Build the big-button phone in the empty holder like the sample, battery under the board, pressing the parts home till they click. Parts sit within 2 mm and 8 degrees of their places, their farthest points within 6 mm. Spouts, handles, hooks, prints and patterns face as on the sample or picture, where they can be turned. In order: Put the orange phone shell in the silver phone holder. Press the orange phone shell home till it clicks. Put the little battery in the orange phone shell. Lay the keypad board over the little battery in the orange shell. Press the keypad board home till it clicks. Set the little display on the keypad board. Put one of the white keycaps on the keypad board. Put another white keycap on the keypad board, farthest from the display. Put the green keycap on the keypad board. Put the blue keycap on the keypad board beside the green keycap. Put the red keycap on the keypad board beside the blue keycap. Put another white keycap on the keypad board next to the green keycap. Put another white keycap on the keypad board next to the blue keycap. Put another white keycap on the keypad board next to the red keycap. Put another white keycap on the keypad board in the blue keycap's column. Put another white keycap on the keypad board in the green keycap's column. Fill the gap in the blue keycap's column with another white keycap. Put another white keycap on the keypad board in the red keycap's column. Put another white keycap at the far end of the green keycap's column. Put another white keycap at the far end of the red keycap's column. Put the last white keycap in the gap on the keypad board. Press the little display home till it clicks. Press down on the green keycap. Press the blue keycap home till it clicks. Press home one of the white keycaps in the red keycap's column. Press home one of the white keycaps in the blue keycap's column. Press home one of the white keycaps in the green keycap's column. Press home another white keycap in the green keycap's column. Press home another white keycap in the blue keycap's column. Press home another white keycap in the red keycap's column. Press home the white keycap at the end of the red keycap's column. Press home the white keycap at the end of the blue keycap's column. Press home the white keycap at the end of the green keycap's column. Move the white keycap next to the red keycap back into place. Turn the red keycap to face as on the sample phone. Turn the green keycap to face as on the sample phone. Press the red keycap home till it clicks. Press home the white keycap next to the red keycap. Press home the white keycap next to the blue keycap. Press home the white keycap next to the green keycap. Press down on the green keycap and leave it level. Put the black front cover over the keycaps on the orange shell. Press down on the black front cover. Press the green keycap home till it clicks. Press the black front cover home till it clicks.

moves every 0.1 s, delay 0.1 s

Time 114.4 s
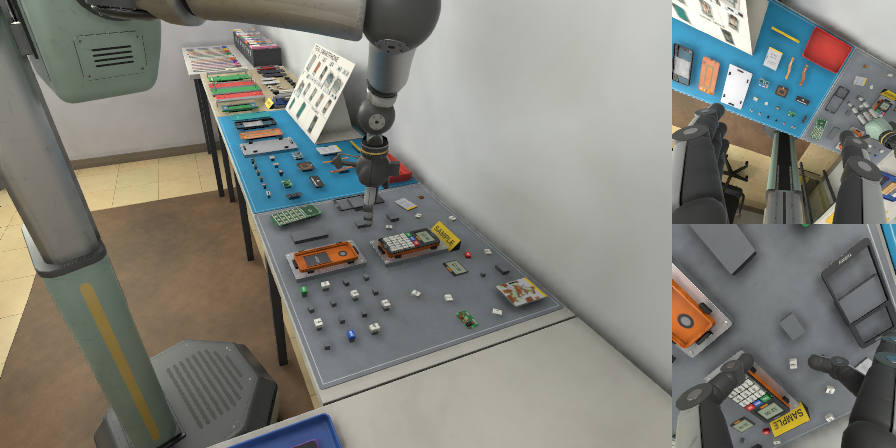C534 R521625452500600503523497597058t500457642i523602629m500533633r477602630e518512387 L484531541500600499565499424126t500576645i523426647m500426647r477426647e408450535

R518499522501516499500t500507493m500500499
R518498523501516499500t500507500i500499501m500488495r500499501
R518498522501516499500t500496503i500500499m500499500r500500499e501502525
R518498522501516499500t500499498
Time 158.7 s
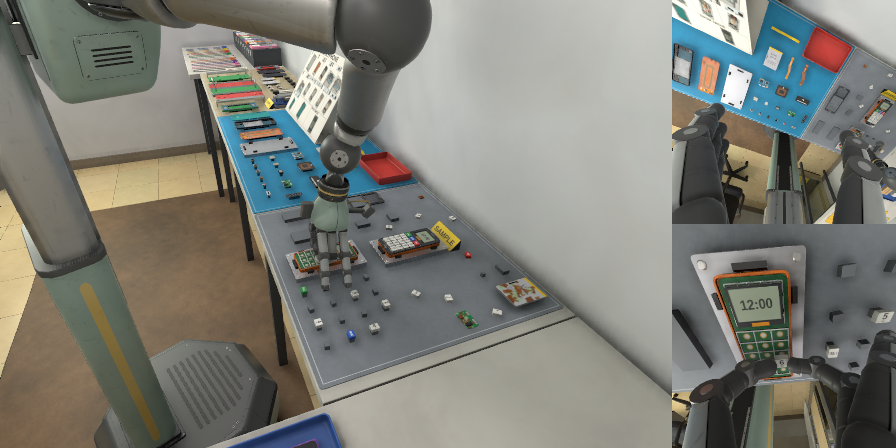C534 R491632413482598489537496407010t500483629i523599633m500511631r477595635e511513364 L484532541500600499565499424126t500576645i523426647m500426647r477426647e408451535

R499502500
hold
hold
hold
R499499500500501501500t500500499m500499500
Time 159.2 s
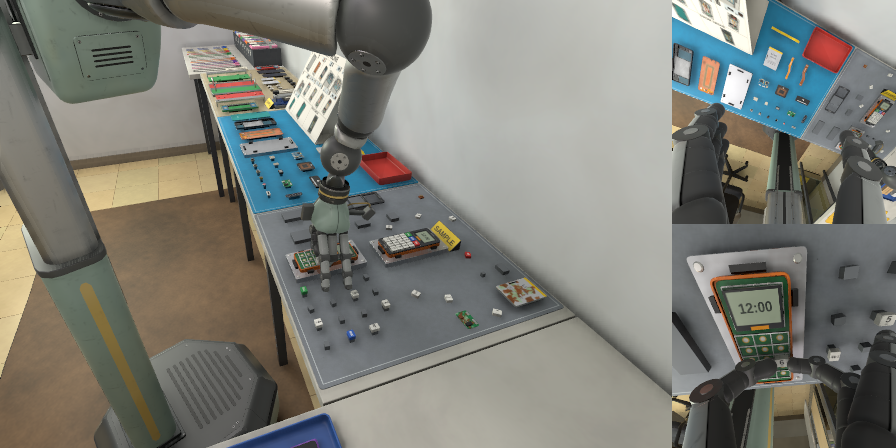C534 R491633413482598489537496407010t500483629i523599633m500511631r477595635e511514365 L484532541500600499565499424126t500576645i523426647m500426647r477426647e408451535

Rt500499500m500501500
R499498500500500500500
R498496500t500498500m500503500r500501499
R499493501t500495500i500502498m500507500r500504497
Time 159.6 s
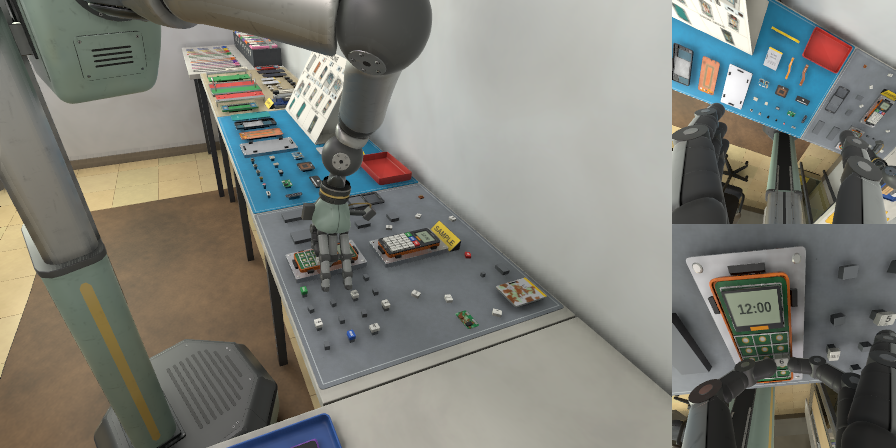C534 R491632413481597489537497407011t500483629i523599633m500512631r477595635e511514365 L484532541500600499565499424126t500576645i523426647m500426647r477426647e408451535

R503494503500505500500t500494500i500503497m500509500r500506496
R509496506500511500500t500496500r500506496
R520497512500522500500i500504496
R532498518501534500500r500501499
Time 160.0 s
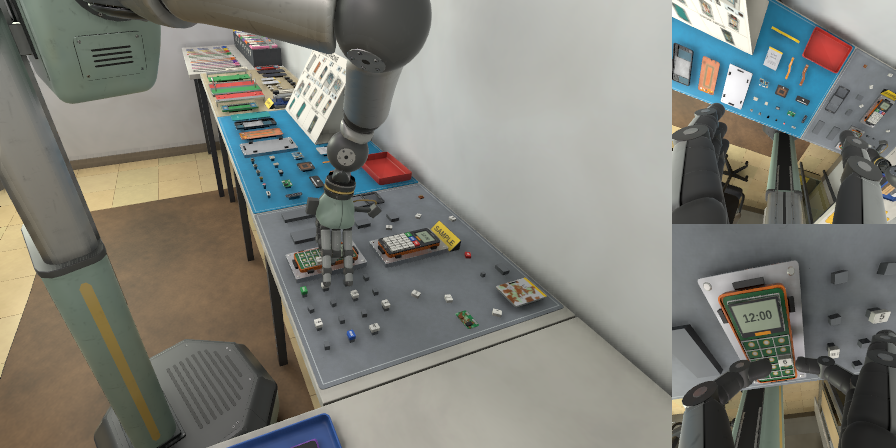C534 R494631415479597491525497403024t500478629i523599633m500520631r477602630e511513364 L484531541500600499565499424126t500576645i523426647m500426647r477426647e408451535

R541499523501543500500r500501499e502498504
R545499526501548500500r500502498
R547498528501551499500
R546498527501551499500
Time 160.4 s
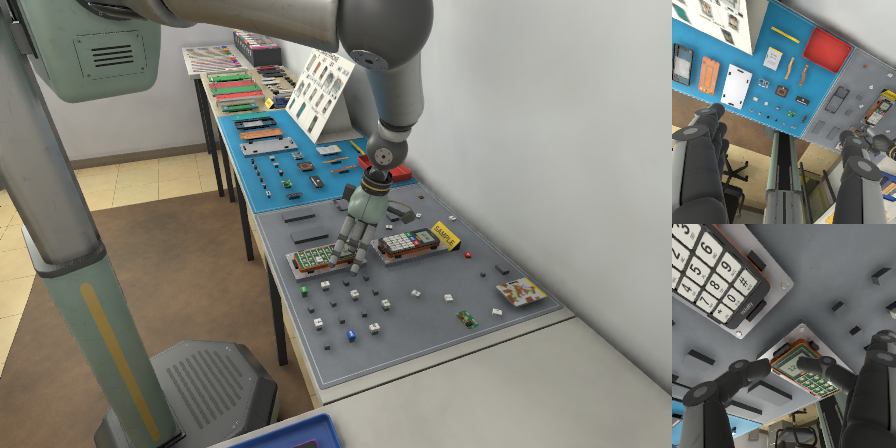C534 R516631427480598509450497413026t500477629i523599633m500521631r477601631e511513365 L484532541500600499565499424126t500576645i523426647m500426647r477426647e408450535

R547498528501551499500r500503497
R546498528500551499500
R546498529500552499500e507507521
R546499529501552499500e508508525
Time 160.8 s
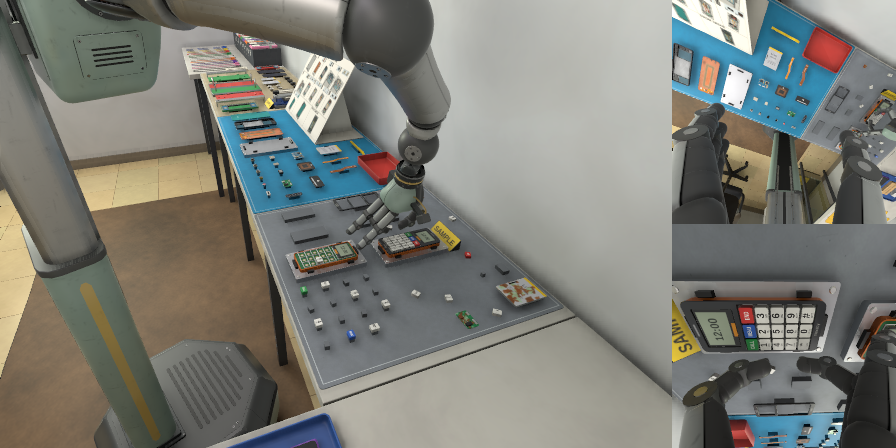C534 R534630439491598519406498465026t500477629i523599633m500521631r477601631e513516369 L484531541500600499565499424126t500576645i523426647m500426647r477426647e408450535

R546499528501551499500
R546498529500551499500
R545498529500551499500
R543500528500549500500
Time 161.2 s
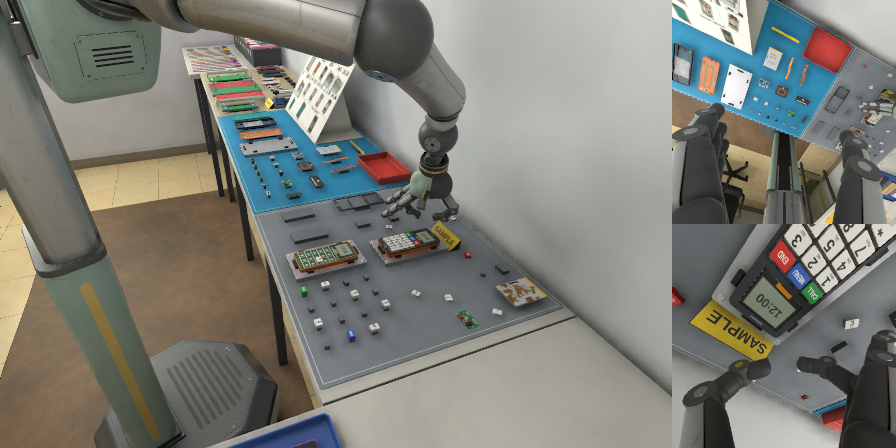C534 R556630452508598520409499541026t500477629i523599633m500521631r477601631e516520381 L484531541500600499565499424126t500576645i523426647m500426647r477426647e408450535

R537505524500543500500
R529510519499534499500
R517510511499521499500
R507506505500510499500
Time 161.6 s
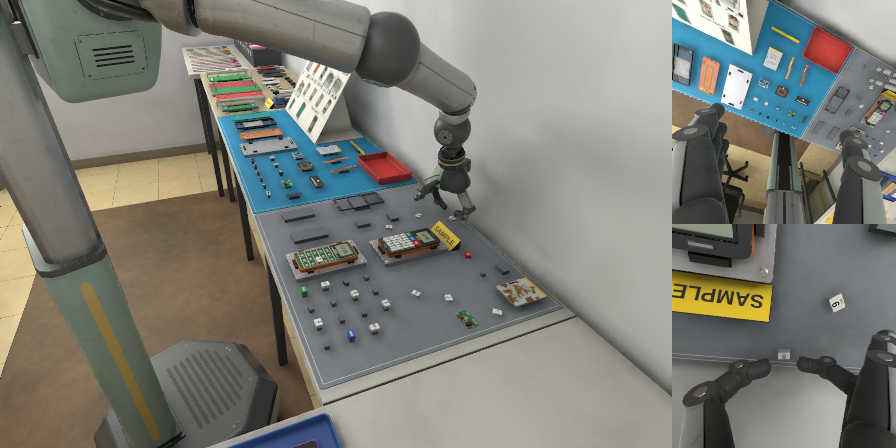C534 R572634462517598511447500585026t500477629i523599633m500521631r477601631e516527401 L484532541500600499565499424126t500576645i523426647m500426647r477426647e408450535

R501502500500504499500
R499499500
hold
hold
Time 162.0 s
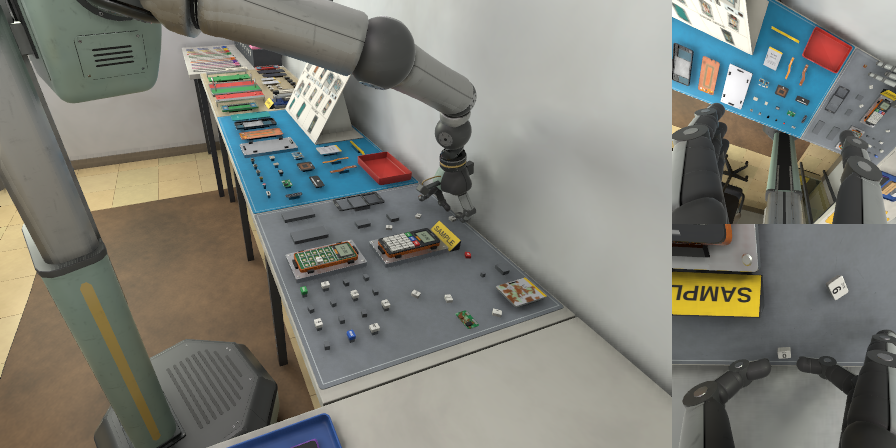C534 R573635463518598510453500588026t500477629i523599633m500521631r477601631e515529406 L484531540500600499565499424126t500576645i523426647m500426647r477426647e408450535

R498503501t500502500m500498500r500502498
R498508502500499500500t500505500m500495500
R497508501m500495500
R498504500t500504500m500495500
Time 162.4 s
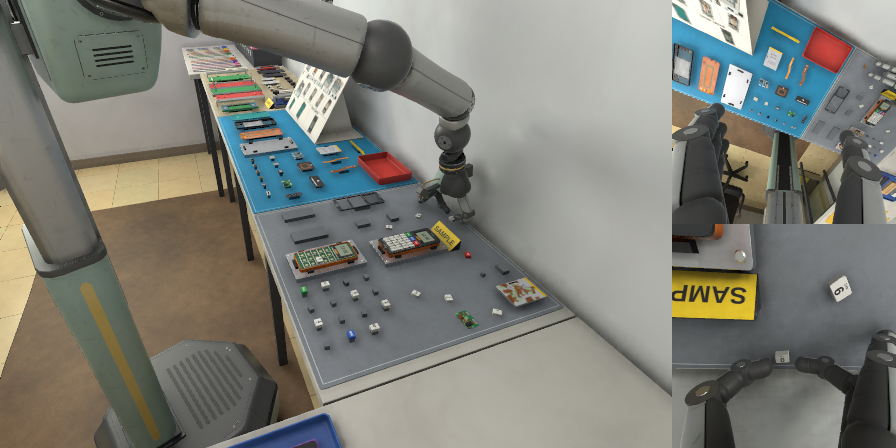C534 R573638463518598510452500588021t500480629i523599633m500518631r477600631e515530408 L484532541500600499565499424126t500576645i523426647m500426647r477426647e408450535

R498501499t500503500m500495500
Rt500503500m500495500
Rt500503500m500495500
Rt500504500m500495500
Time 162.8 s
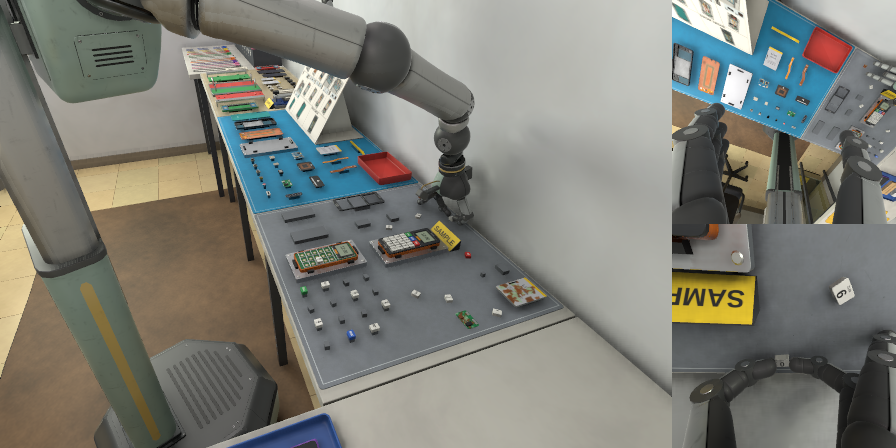C534 R573639463518598510452499588011t500483629i523599632m500512631r477600632e515531408 L484531541500600499565499424126t500576645i523426647m500426647r477426647e408450535

Rt500499500m500499500
Rt500500499i500502498m500498499r500501499
Ri500501499m500498498r500500499
Rt500502499m500497499r500499500
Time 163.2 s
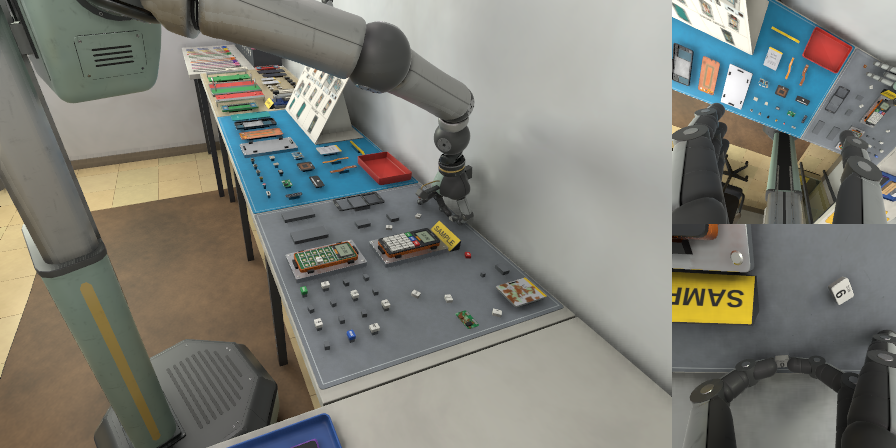C534 R573639463518598510452500588010t500484629i523599632m500511631r477599632e515531408 L484532541500600499565499424126t500576645i523426647m500426647r477426647e408450535

Ri500499500
Rr500502499
hold
R499496499
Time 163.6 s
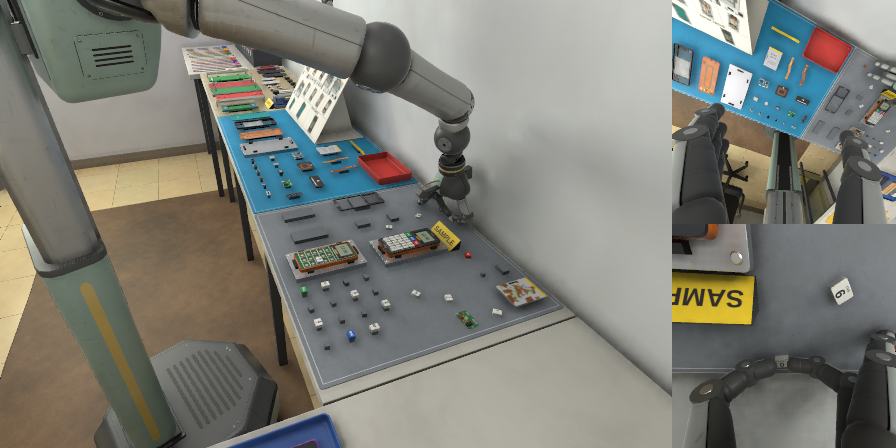C534 R573639463518598511452499588010t500484629i523598633m500511631r477596635e515531408 L484531541500600499565499424126t500576645i523426647m500426647r477426647e408450535

R498492498
R492485496r500499501
R483479493e505486478
R469479485500501500500e504485464
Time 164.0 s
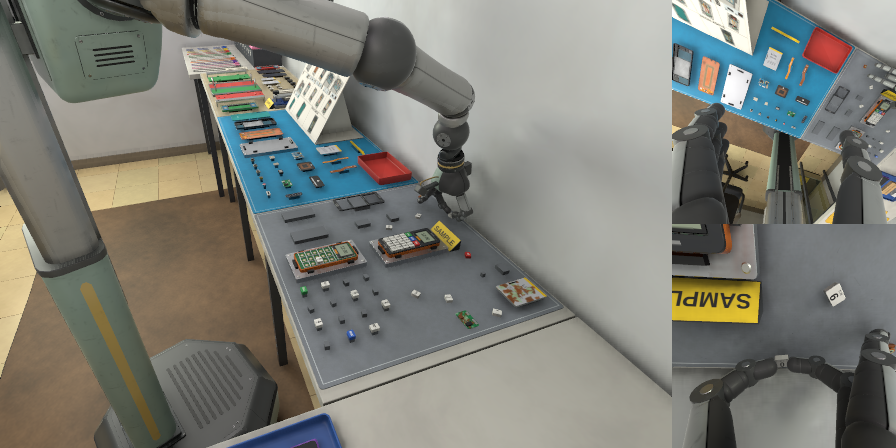C534 R571635462518598510452500588010t500484629i523594636m500511631r477598633e515529405 L484532541500600499565499424126t500576645i523426647m500426647r477426647e408450535

R454483477500502500500m500497498r500500499e500489453
R445491472500502500500e496494453
R441496471500502500500e493496458
R439499470500503501500e491496462
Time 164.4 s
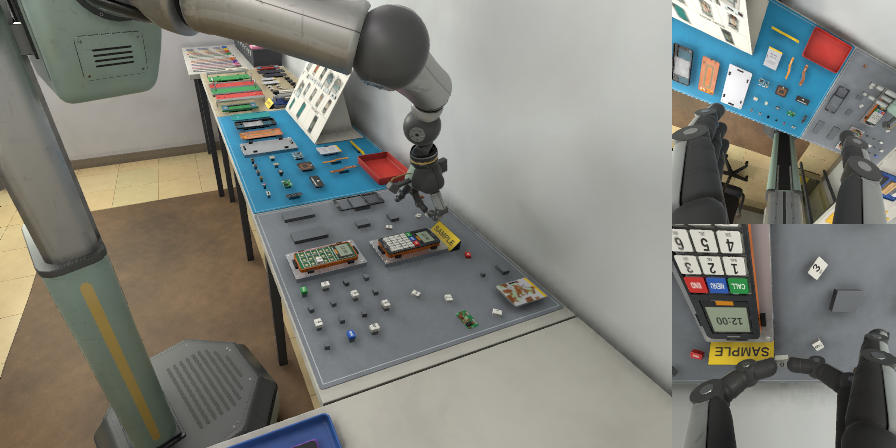C534 R551629451519598510454500589010t500484629i523594636m500511631r477594636e516523384 L484531540500600499565499424126t500576645i523426647m500426647r477426647e408450535

R438500470500503501500
R439500470500502500500
R438500469500502500500
R440500470500502501500
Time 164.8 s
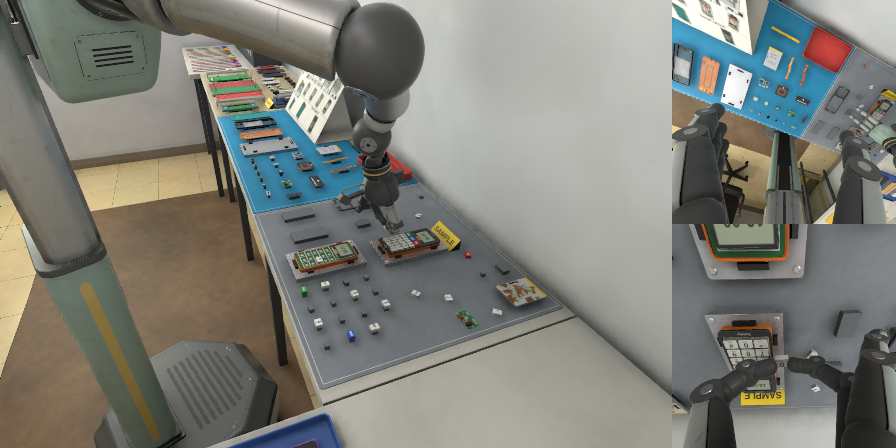C534 R525629437520598509458500591010t500484629i523594636m500511631r477593637e511522367 L484532541500600499565499424126t500576645i523426647m500426647r477426647e408450535

R439500470499502501500
R439500469499502500500
R441500470500502500500
R447501473500502500500
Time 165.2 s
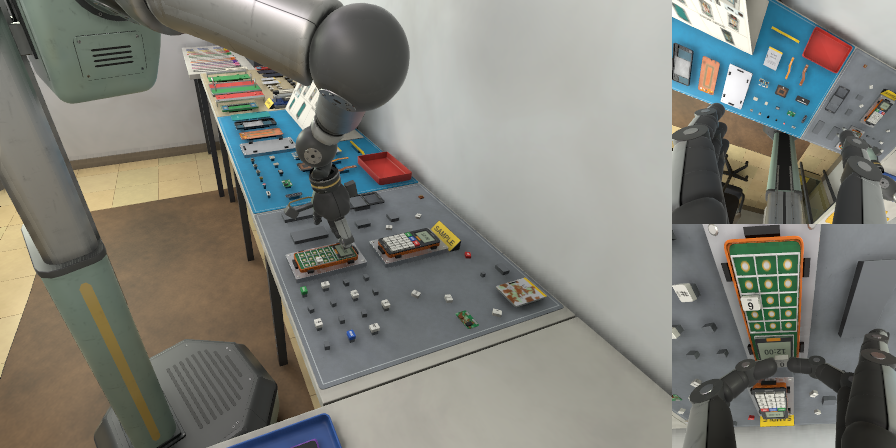C534 R499629424520598508461500592010t500484629i523594636m500511631r477593637e505521355 L484532541500600499565499424126t500576645i523426647m500426647r477426647e408451535

R455502477500502500500e493498489
R471502486
R486502494
R494502497500500501500
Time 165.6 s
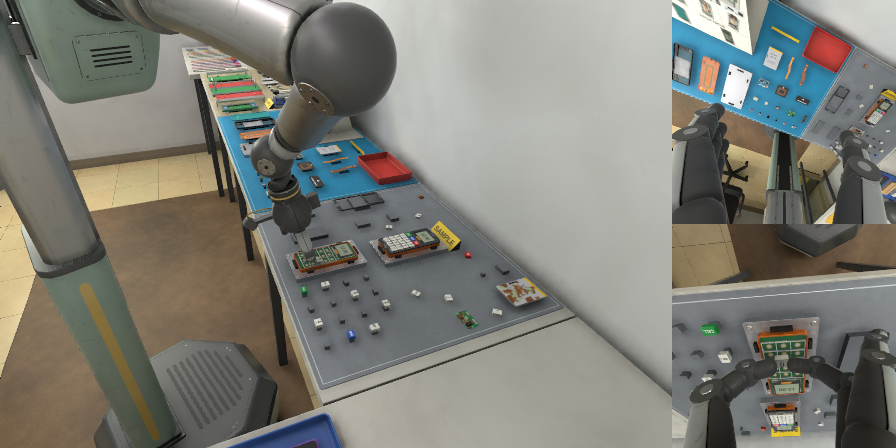C534 R482630415520598508463500593010t500484629i523594636m500511631r477593637e501520350 L484531540500600499565499424126t500576645i523426647m500426647r477426647e408451534

hold
hold
hold
hold
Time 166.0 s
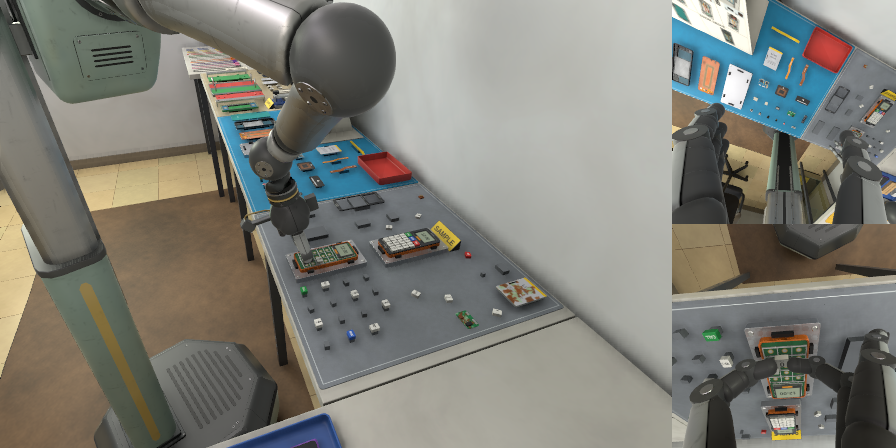C534 R482630415519598508464500593010t500484629i523594636m500511631r477593637e501520349 L484532541500600499565499424126t500576645i523426647m500426647r477426647e408451534

hold
R499500501
hold
R499500500
hold
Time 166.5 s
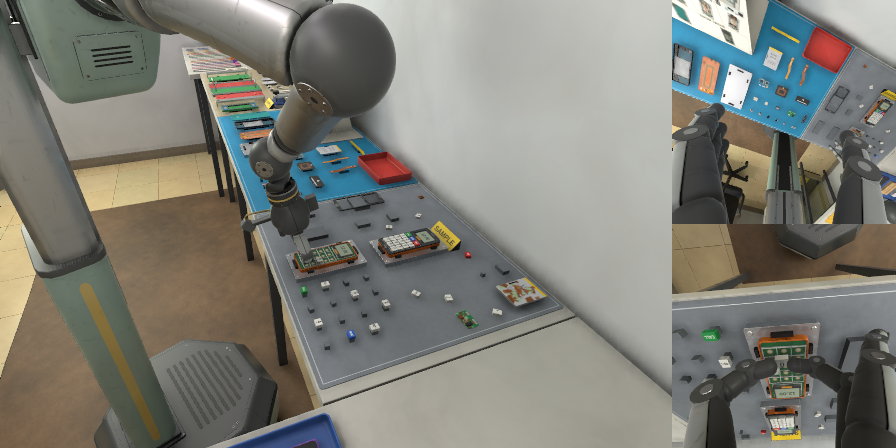C534 R482631415519598508464500593010t500484629i523594636m500511631r477593637e501520349 L484532541500600499565499424126t500576645i523426647m500426647r477426647e408451534

hold
R497502501
R496505501
R497505501
R498503501
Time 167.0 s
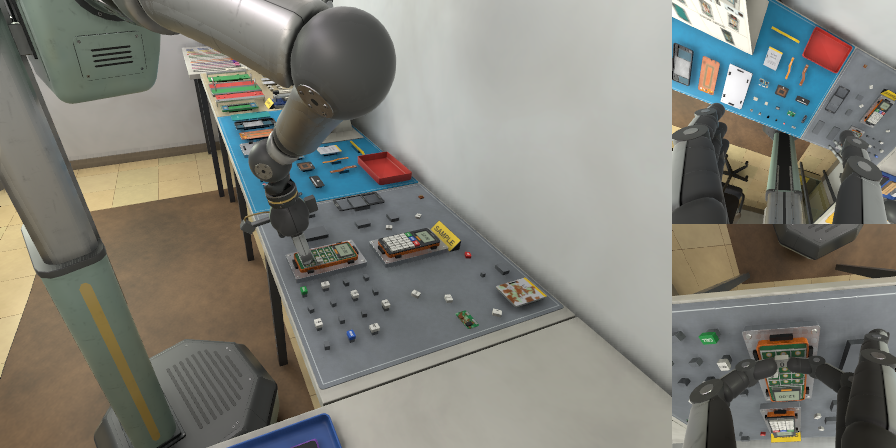C534 R481632415519598508464500593010t500484629i523594636m500511631r477593637e501521350 L484532541500600499565499424126t500576645i523426647m500426647r477426647e408451535

hold
R499500500
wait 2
Ri500504497m500498499r500504497
R499499500499500501500t500501500i500501499m500499500r500501499
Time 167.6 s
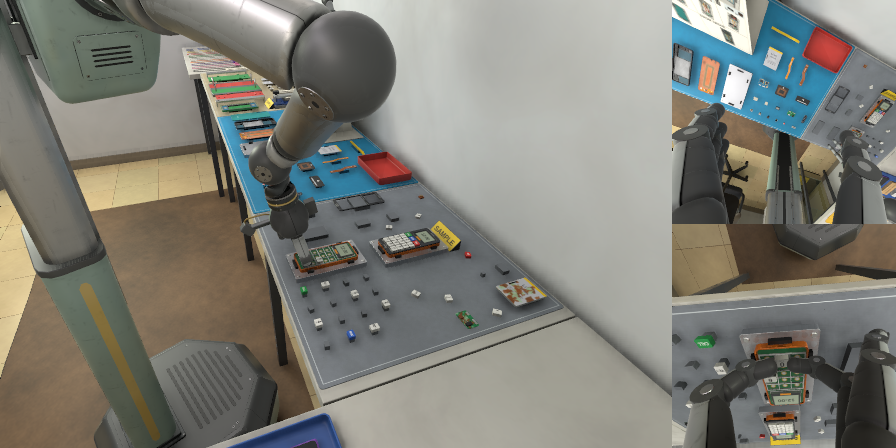C534 R481633415519598508463500593010t500484629i523594636m500511631r477593637e501522350 L484532541500600499565499424126t500576645i523426647m500426647r477426647e408451535

Rt500499500i500501500m500501500r500499500
Rr500499500
R498496500t500498500m500501500
R498493499500498500500t500496500i500505496m500506500r500506496
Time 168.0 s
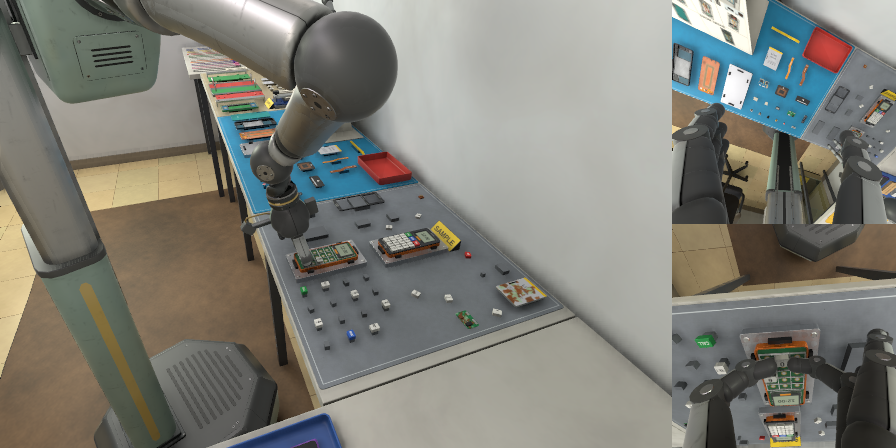C534 R481633415518598507463500593011t500483629i523594637m500511631r477590639e502522351 L484532541500600499565499424126t500576645i523426647m500426647r477426647e408451535

R499494497500492500500t500493500i500506495m500509500r500511491
R500496496500484500500t500495500i500506495r500510492
R500498493499472501500i500505496r500506495
R500499490498461502500t500499500r500504497
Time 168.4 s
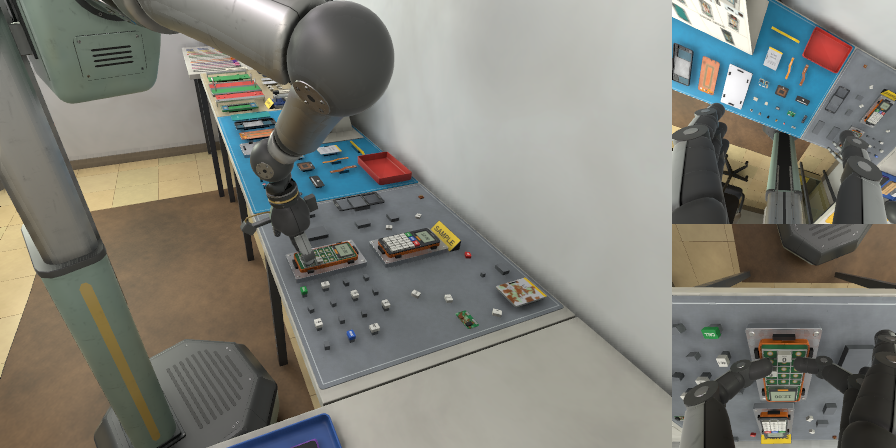C534 R481631414517598509452500588023t500478629i523599632m500519631r477595636e500519347 L484532541500600499565499424126t500576645i523426647m500426647r477426647e408451535

R500499488497453502500r500504497
R501499487497449501500
R501499487497447501500r500504496
R501499488496447501500r500504496
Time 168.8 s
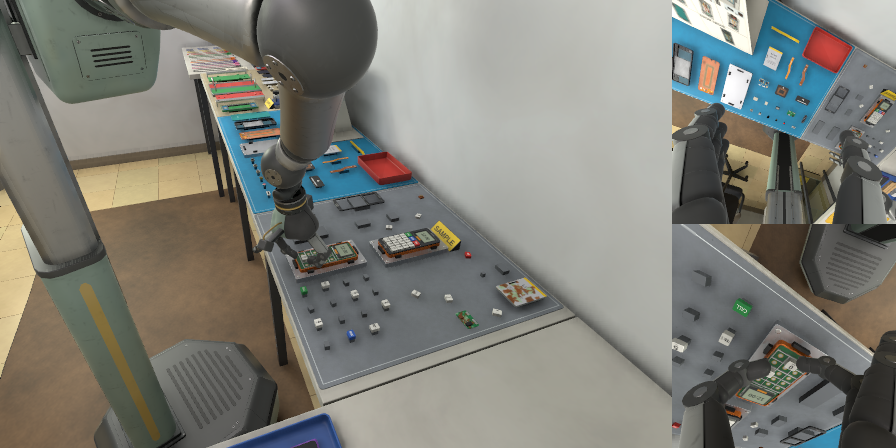C534 R482631409505599513404500530026t500477629i523602629m500520631r477598633e494511339 L484531541500600499565499424126t500576645i523426647m500426647r477426647e408451535

R501499488496447500500
R501499488496447499500r500502498
R500499488496447498500
R499499488497448498500
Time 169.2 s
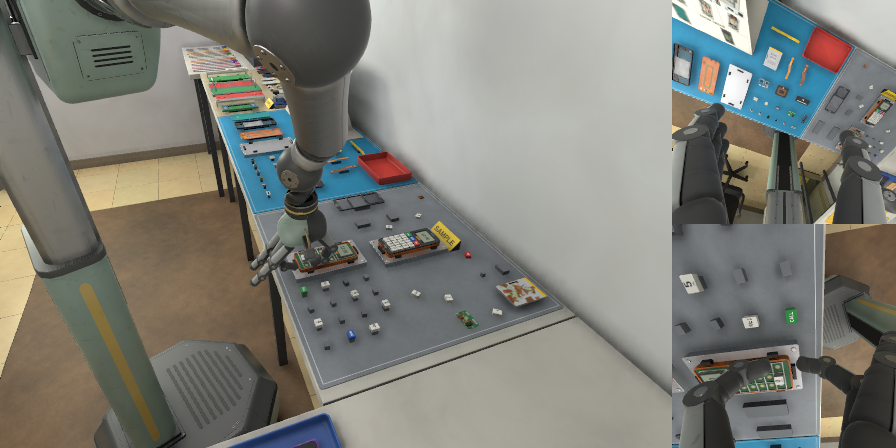C534 R483631404496600509408500460026t500477629i523602630m500520631r477598634e494510339 L484532541500600499565499424126t500576645i523426647m500426647r477426647e408451535

R499500488497448497500r500503498
R500500488498448497500
R500499488498448497500r500504497
R500499488499451496500r500504496
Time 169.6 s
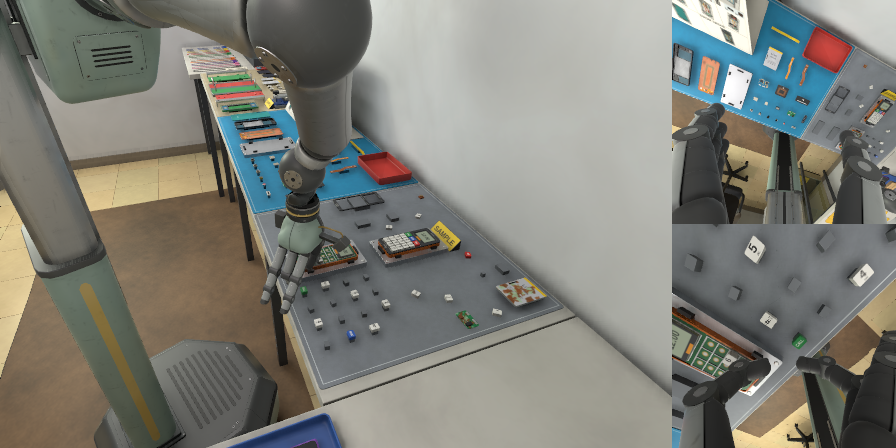C534 R483631398495600502465500406026t500477629i523602630m500521631r477598633e494510339 L484532541500600499565499424126t500576645i523426647m500426647r477426647e408451535

R499501490500457497500
R499503492500467497500r500504497
R499504494500479498500
R499504497500489499500
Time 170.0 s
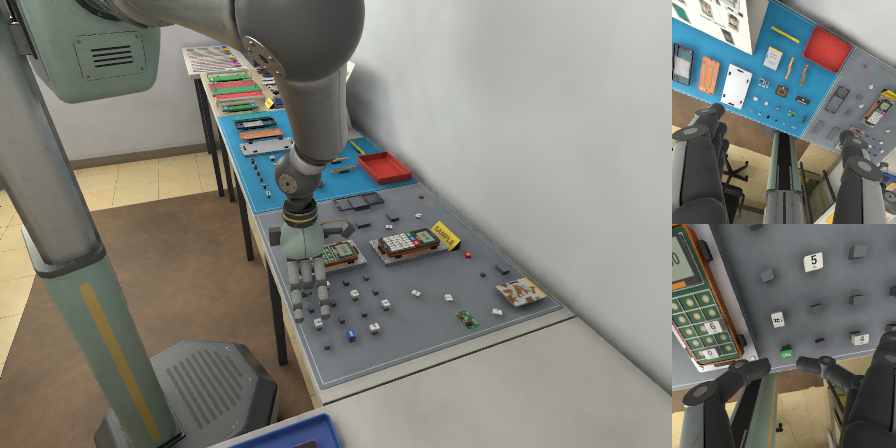C534 R483632394500600500527500404026t500477629i523602630m500520631r477599632e492509337 L484531541500600499565499424126t500576645i523426647m500426647r477426647e408451535

Rr500501499
R499500500500499500500
hold
hold
